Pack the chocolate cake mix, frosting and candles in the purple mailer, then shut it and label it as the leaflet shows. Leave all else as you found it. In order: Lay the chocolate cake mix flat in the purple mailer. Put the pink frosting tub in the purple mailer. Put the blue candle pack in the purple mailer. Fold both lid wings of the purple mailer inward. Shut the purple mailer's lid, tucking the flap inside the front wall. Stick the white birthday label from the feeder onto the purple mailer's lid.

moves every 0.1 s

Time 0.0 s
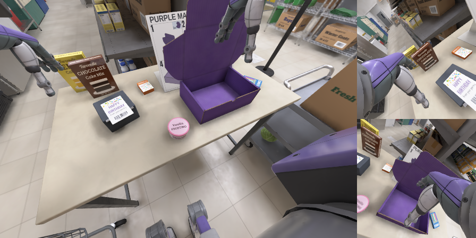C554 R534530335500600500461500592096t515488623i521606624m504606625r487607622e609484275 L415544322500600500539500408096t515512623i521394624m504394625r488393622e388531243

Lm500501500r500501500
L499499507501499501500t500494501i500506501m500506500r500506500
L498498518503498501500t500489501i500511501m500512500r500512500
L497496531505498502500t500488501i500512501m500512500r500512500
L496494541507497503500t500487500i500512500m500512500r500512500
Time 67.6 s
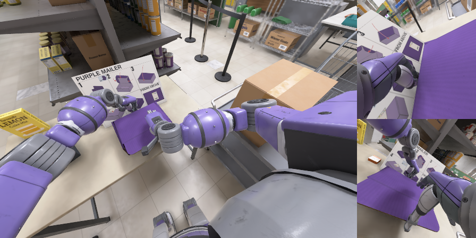C554 R470611325481595527455468583096t513481620i521604625m504605625r487605622e564571312 L435631365500600500460500408000t512458623i521450626m504450626r487449621e421563273

R495490510509501506500t504520506 Li500502499
R493490512508501505500t504523507
R491494514507501505500t505526508
R490496516506500505500t506529508 Lm500502499
R489500517505501504500t509535510 Lt507492498i499503499m500505498
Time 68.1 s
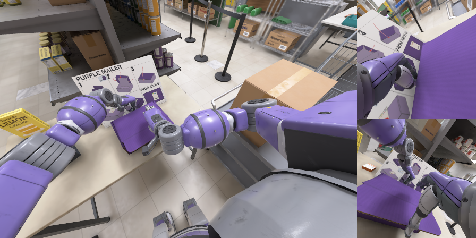C554 R467608329475590535456457579096t510473616i521604625m504605625r487605622e564571312 L433631366500600500460500408000t509456622i521453625m503447627r487449621e422563274

R488502520505502504500t511540512 Lt508486494i499507496m501507496
R486504522504501503500t512542511 Lt508485494i499509496m501509496
R488507518501501501500t508528504 Lt507484493m501509495
R490508515498501499500t505516502r500498500e488498505 Lt507484494i499509496m501510495r500504500
R491510513496501498500t503510501i500498501m499497501e489496506
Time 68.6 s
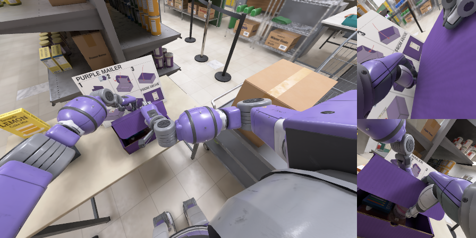C554 R462610337474589538458455578087t518505627i521607624m505607624r487608621e560571313 L434631365500600500460500408000t510452621i521454624m502447626r487450622e421563273

R493507509496501498500t502506501i500497501m499496501r500496501
R497503504t501503500i500496501m499495501
Rt501499500m500495502r500495501
R500501500499500500500t501497500i500497501m500495502r500495501
Rt500496499m500495501
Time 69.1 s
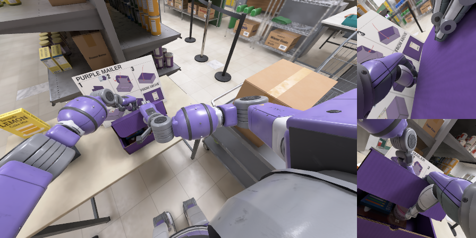C554 R460612339476590535457457580089t518500626i521604625m504605625r487605621e558570314 L435631365500600500460500408000t511452622i522454624m502447626r487453621e422563273

Rt500496499
Rt499497499r501497501
Rt499498499
Rt499498499i500501500r501498501
R500500501t499498500r500499501
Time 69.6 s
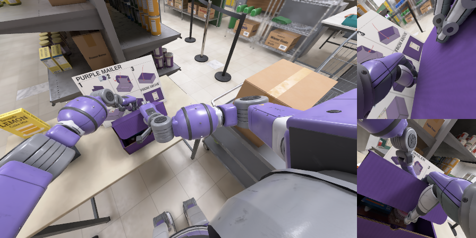C554 R460612339476591535457458580096t516492624i521603625m504603625r488603622e558570314 L435631365500600500460500408000t511452622i522454624m502447626r487453621e422563273

Ri500501500
hold
R499500502500499500500t500501500m501499500r500501500 L500501499
R498501504500498500500t500502500m501500500 L499500500500499500500
R497504506497499498500t500503501i500501500r500501499 L498500501
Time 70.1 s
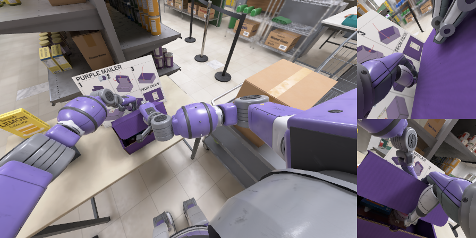C554 R460612340476591534456459580096t516488623i521604625m504602626r488604622e558569315 L434631365500600500461500408000t512451622i522454624m502447626r487453621e421563273

R496507507493499495500t499506502i500497501m500498500r500500499 L497500501500498500500
R496507505494500495500t499507502i500497500r500497499 Lt505488495i498507497m502509496
R498507503496500497500t499506501i500497500m499500500 Lt505491497i498504498m502507497r500496500
R499508501497500498500t500510502i500499500m500498500r500499500
R501508499497500498500t501518504i500495502m500494501r500496501 Lt505491497
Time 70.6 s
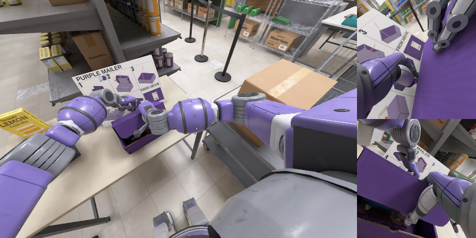C554 R458614342481594527453467582096t515491624i521602625m504604625r488603621e555568316 L434631366500600500462500407000t511452622i521454624m504447627r487450621e421563273

R501508498498500499500t501526504i500489503m500491501r500494501 Lt505491496
R502508497499500500500t501523503i500487503m500490501 L499500501
R503507496500500500500t500516501i500487503m500490501r500493501 Lt505492497i500504498m501507496
R503505494500500500500r500494501 Lt504498499i501500500m500505497
R503503494500500501500t500502499i499493501r500499500 Lt503503501i501497501m500503498
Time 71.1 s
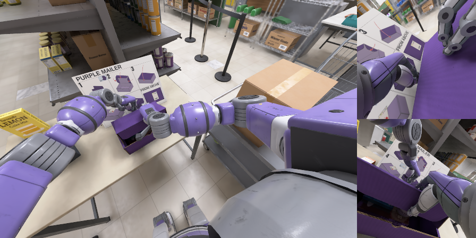C554 R460616340480594529454465582071t515509627i521595627m504596626r488595622e556570315 L434631366500600500462500407000t511453622i522453624m503447627r487449621e422563273

R503503494501500501500t500495499i499499500m500498500r500502500 Lt503503500
R503504494t501493499i500503499m500501500r500500499 Lt502502500
R503505494r500500499 Li501498501m500503499
R502504495499500499500r500499500
R502504495498500499500r500499500 Lt502502501
